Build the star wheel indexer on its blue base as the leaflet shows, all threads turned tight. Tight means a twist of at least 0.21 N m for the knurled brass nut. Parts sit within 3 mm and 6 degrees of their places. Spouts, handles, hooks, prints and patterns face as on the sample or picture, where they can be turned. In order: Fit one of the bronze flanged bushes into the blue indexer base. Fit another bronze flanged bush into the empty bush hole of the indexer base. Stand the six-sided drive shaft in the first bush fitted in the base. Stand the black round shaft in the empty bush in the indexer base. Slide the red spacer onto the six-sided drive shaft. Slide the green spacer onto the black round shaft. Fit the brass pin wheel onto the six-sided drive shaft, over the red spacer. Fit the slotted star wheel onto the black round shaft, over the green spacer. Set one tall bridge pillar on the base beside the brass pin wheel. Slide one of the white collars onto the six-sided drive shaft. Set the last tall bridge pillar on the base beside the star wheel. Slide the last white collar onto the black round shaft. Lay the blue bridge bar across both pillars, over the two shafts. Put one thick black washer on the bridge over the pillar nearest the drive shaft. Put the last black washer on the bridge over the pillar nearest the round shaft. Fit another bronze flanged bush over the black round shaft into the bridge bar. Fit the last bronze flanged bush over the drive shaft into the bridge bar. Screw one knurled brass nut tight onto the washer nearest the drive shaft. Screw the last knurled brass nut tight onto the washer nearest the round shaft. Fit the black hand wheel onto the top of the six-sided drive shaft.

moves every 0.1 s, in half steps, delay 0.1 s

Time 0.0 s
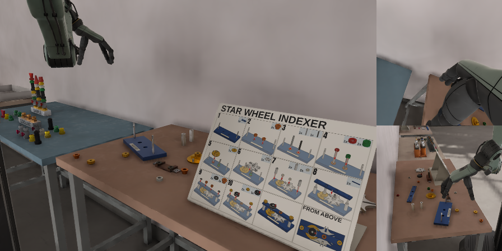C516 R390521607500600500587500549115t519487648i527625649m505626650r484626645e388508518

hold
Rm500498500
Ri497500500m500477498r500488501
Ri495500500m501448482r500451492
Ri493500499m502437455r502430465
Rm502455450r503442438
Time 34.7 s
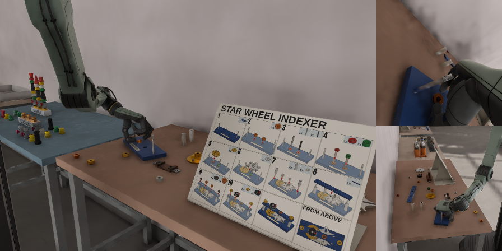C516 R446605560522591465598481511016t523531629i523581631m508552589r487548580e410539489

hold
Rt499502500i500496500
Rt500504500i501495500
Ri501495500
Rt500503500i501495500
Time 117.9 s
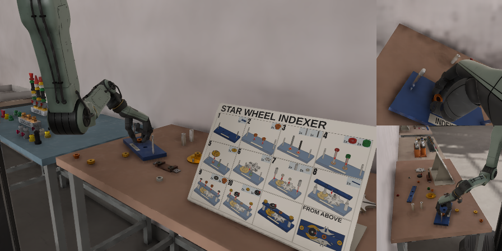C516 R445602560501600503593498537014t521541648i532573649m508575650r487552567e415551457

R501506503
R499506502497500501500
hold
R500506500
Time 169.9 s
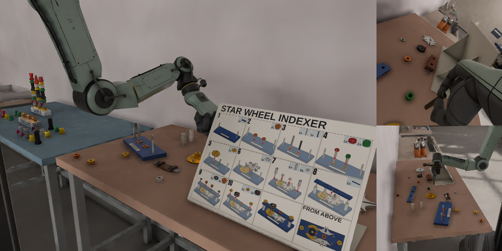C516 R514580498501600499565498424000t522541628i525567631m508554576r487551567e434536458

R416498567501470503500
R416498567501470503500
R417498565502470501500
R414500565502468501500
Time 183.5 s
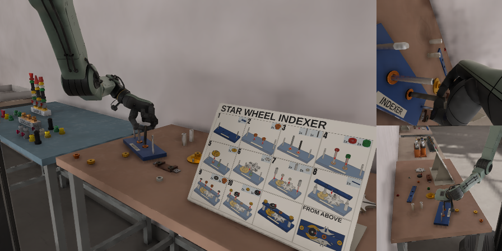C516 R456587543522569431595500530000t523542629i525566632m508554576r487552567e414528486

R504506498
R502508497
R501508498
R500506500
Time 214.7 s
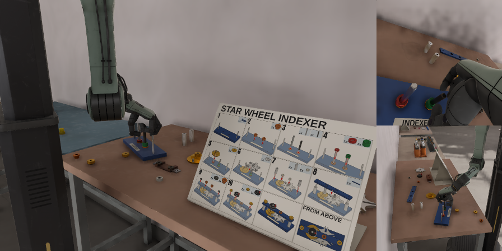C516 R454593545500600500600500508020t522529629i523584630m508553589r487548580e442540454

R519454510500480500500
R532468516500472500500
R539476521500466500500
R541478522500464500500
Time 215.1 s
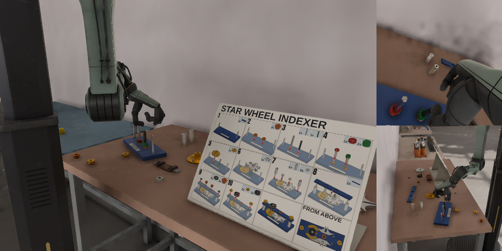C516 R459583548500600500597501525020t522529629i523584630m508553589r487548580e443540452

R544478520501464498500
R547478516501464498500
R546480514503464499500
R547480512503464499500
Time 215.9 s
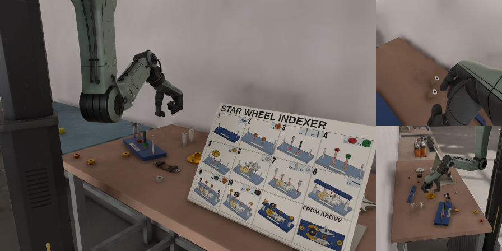C516 R480574553500600499569501573020t522529629i523584630m508553589r487548580e441540448

R550482492501462498500
R549484487501462498500
R548486479501464498500
R545490475500464500500
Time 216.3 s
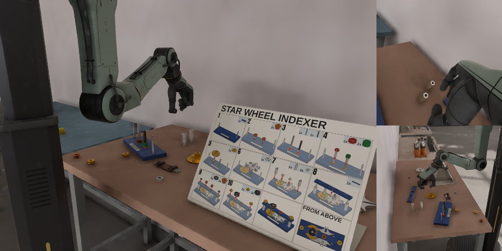C516 R491570551500600500545500589020t522529629i523584630m508553589r487548580e441540451

R541494470500464500500
R540498464500464500500
R536504459498464499500
R530510458498464499500
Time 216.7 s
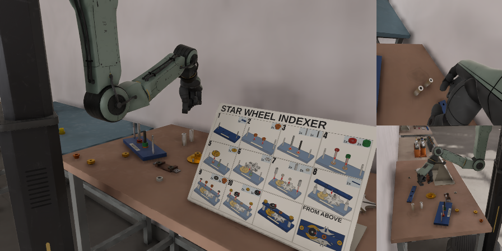C516 R500569544500600500519500598020t522529629i523584630m508553589r487548580e442540454

R526514457500464500500
R524518456500464500500
R519526457498462499500
R515532459497462501500
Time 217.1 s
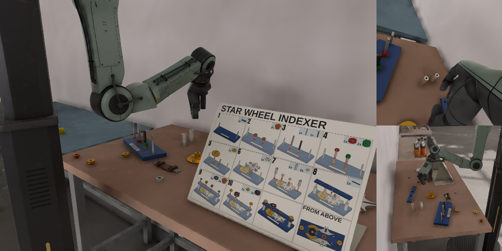C516 R506573534500600501491499600020t522529629i523584630m508553589r487548580e445540456

R513534463497464501500
R510538466498464499500
R505542470500464500500
R505546474500464500500
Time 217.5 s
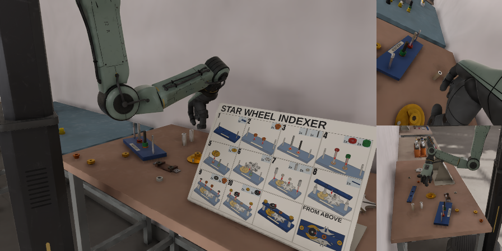C516 R508581526500600501463500593020t522529629i523584630m508553589r487548580e450540458

R504548479498464499500
R504550483497464501500
R500546488497466501500
R500542493500470500500
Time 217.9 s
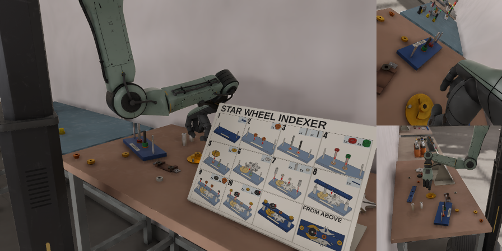C516 R509593521500600500437500577020t522529629i523584630m508553589r487548580e456539461

R501532496500478500500
R499524497498484499500
R500518500498486499500
R500516500500488500500
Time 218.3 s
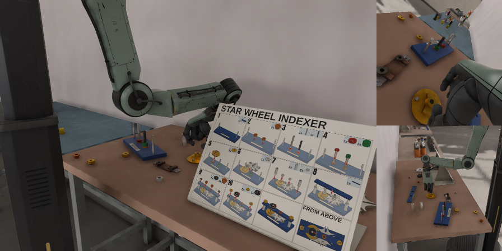C516 R509599521500600500427500568020t522529629i523584630m508553589r487548580e459539463

hold
R500502500
hold
hold
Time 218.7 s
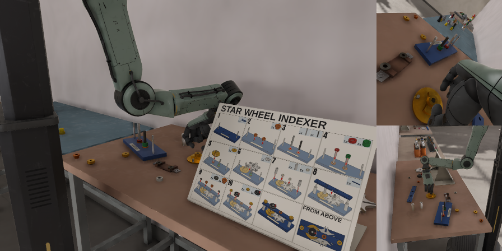C516 R509600521500600500424500565020t522529629i523584630m508553589r487548580e460538464

R498508496
R496516495
R496524495
R498528496
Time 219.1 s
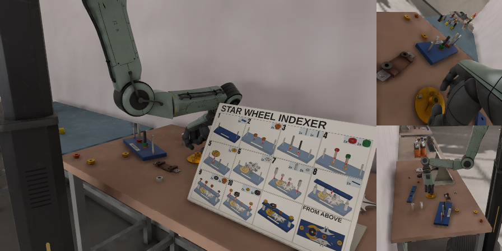C516 R508603520500600500424500565020t522529629i523584630m508553589r487548580e460538463

R498524499
R500514500
R500506500
hold
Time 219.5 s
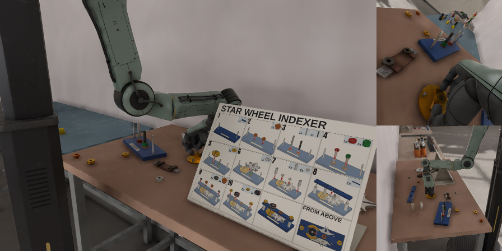C516 R508607520500600500424500565020t522529629i523584630m508553589r487548580e460538463

hold
Rt500503500i500497500
Rt500505500i500496500
Ri500496501
Ri500496501
Ri500496501
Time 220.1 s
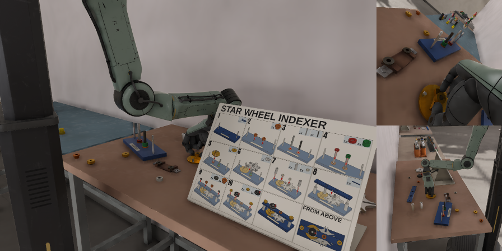C516 R508607520500600500424500565015t522533629i523581630m508553589r487548580e460538463

Rt500497500i501495500
Ri501495500
Rt500497500i501495500
Ri500499501
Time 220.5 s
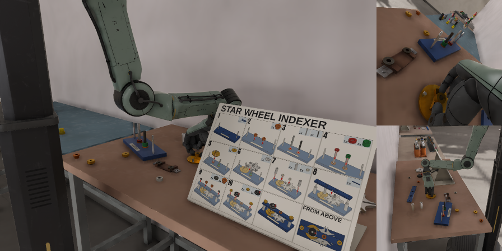C516 R508607520500600500424500565013t522531629i524575630m508553589r487548580e460538463

Rt500506498i500497498m500500499r500500499
Rt501512496i501492496m500499496r500500496
Rt501515495i502488494
Rt501512496m500500496r500500496
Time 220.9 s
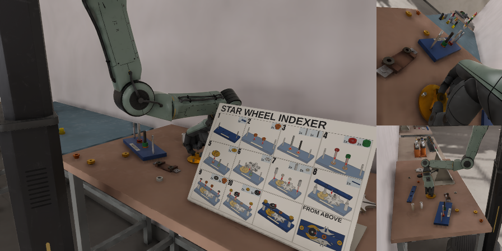C516 R508607520500600500424500565008t522535628i524573629m508552587r487548577e460538463

Rt501513495i503486494m500500496r500500497
Rt501513495m500500496r500500497
Rm500500496r500501497
Rm500500496r500501497
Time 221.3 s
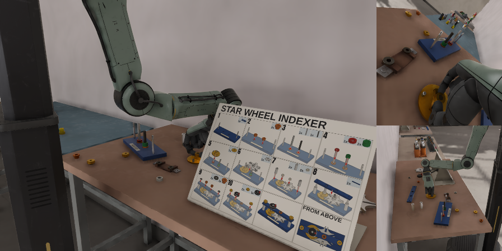C516 R508607520500600500424500565008t523536629i525573630m508552582r487549573e460538463

hold
Rm500501497r500501497
hold
hold
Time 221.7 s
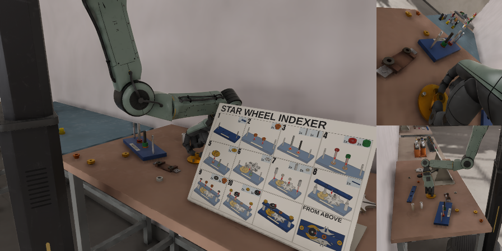C516 R508607520500600500424500565008t523536629i526573631m508553577r487550569e460538463

R499494502m500501499r500502498
R499486504500504500500
R499476509500514500500
R497472515498520499500
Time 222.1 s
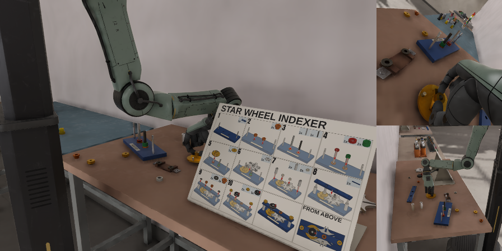C516 R508605520500600500426500567008t523536629i526573631m508554576r487552567e459538463

R492470526500526500500
R490466537501532498500
R487468542501536498500
R485472545500536500500
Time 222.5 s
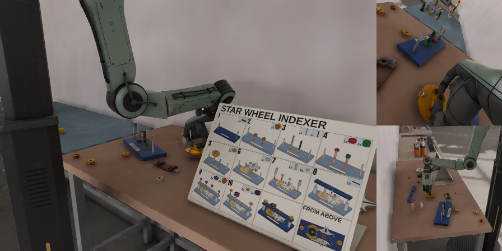C516 R506599527501600500442501582008t522536629i526573631m508554576r487552567e455539461

R482474546502536501500
R483476544502536501500i501485491
R481476543503536499500
R479478543501536498500
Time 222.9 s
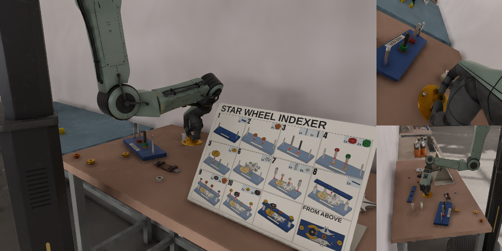C516 R502593538500600500471500596008t523536629i524573631m508554576r487552567e448540458

R476478544500536500500
R474480543500536500500
R473478542501536498500
R470478538503536499500
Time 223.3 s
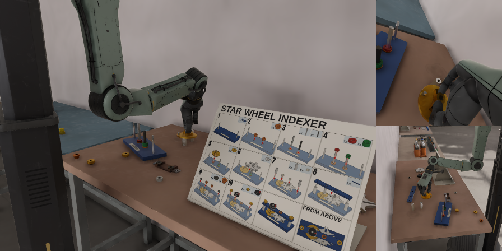C516 R497589548500600499498501600008t523536629i524573631m508554576r487552567e444540455

R467480536502536501500
R465480535500536500500
R464480533501536498500
R462480532503536499500
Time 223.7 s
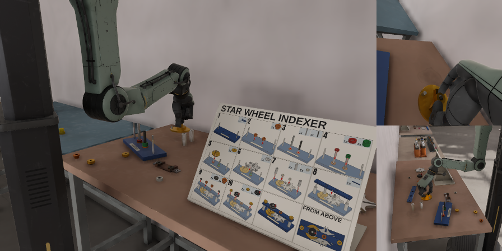C516 R490586555500600499522501598008t523536629i524573631m508554576r487552567e442540453

R459480530502536501500
R456478526502536501500
R456480524502536501500
R454482520500536500500
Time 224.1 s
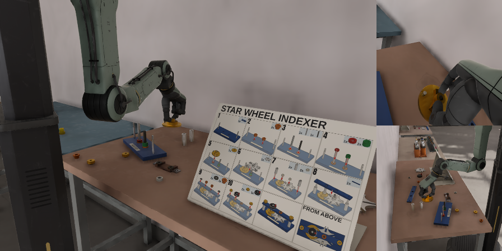C516 R480582562500600500551500586008t523536629i524573631m508554576r487552567e442540453

R453482517500534500500
R451482513500536500500
R450484508499536502500
R449484505501536503500
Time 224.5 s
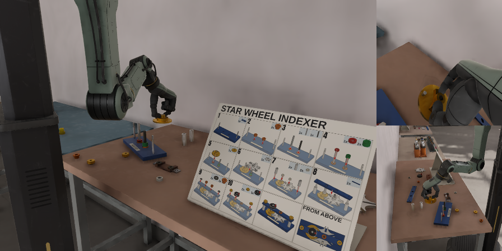C516 R470579564501600500570500571008t523536629i524573631m508554576r487552567e443540455

R448486502501536503500
R447488496499536502500
R448490492497536501500
R450492489497534501500
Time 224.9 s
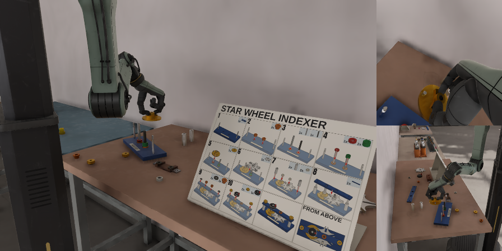C516 R459576564500600500587500549008t523536629i524573631m508554576r487552567e442540461

R453494488500532500500
R458498484499530502500
R467500485499526502500
R476504489499520502500
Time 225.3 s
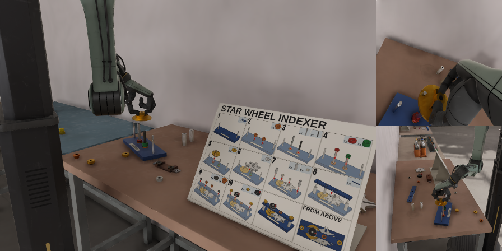C516 R449576561500600501596499527008t523536629i524573631m508554576r487552567e440539467

R486506493499514502500
R493504496499508502500
hold
hold
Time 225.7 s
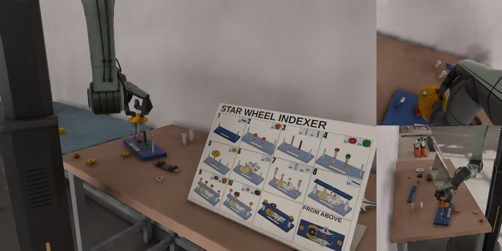C516 R446577560500600500598500518008t523536629i524573631m508554576r487552567e438539469

R500498500
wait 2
R500500500500498500500
R500504500500494500500
R501512498
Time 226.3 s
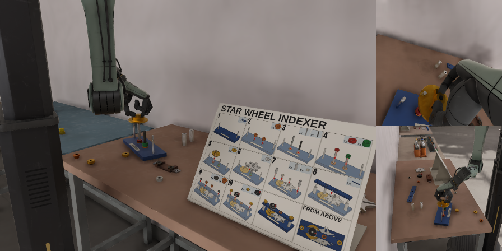C516 R446578560500600500598500519008t523536629i524573631m508554576r487552567e438539469

R501516498500496500500
R500514500
R500510500
R500504500
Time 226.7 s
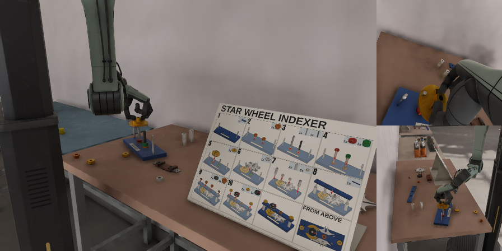C516 R446581560500600500598500522008t523536629i524573631m508554576r487552567e439539467

hold
hold
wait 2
R500506500
R500518500
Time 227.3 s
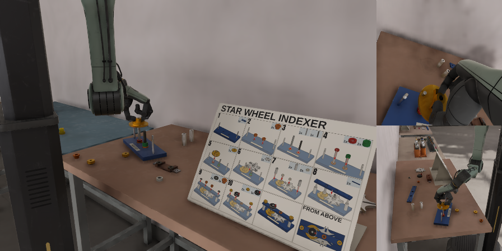C516 R446582560500600500598500522008t523536629i524573631m508554576r487552567e439539467

R501532498
R500544500
R498546499
R498542499
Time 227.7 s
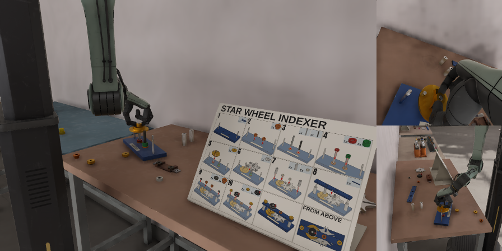C516 R446589560500600500598500522008t523536629i524573631m508554576r487552567e439539467

R500534500500500500500
R500526500
R500516500
R500508500
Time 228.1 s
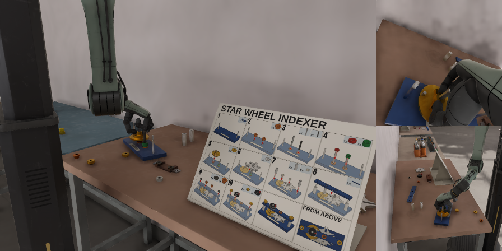C516 R446598561500600500598500522008t523536629i524573631m508554576r487552567e439539466

Rt500512495i504484490
hold
hold
hold
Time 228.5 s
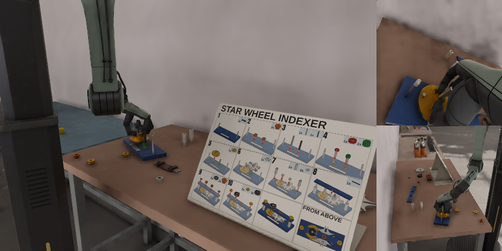C516 R446599560500600500598500522008t521536629i528573631m508554576r487552567e439539466

hold
hold
R498498499500496500500
R500498500500492500500
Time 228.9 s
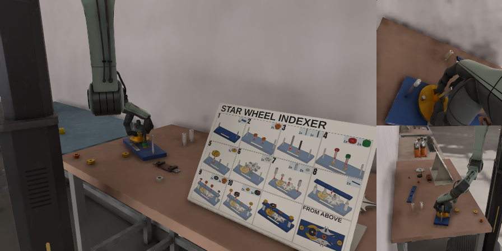C516 R446599561500600500598500522008t521536629i529572631m508554576r487552567e439539466

R500498500500486500500
R500498500500480500500t504512495
R500498500502480501500
R498498499502484501500
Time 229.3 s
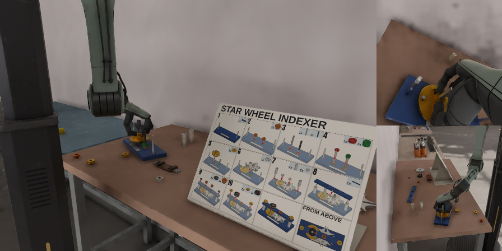C516 R446599561500600500595500532008t521536629i529572631m508554576r487552567e440540464

R498498499500488500500
R500498500500492500500
hold
hold
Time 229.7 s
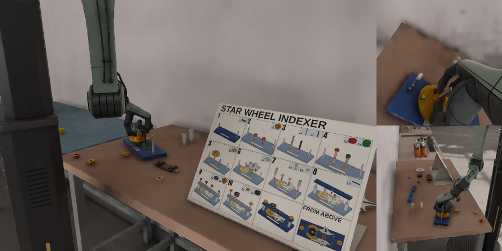C516 R446599560500600500591500541008t522536629i529572631m508554576r487552567e441540461

hold
R500500500t502509496i498487492
Rt501503499i499496498
Rt500499500i501500500
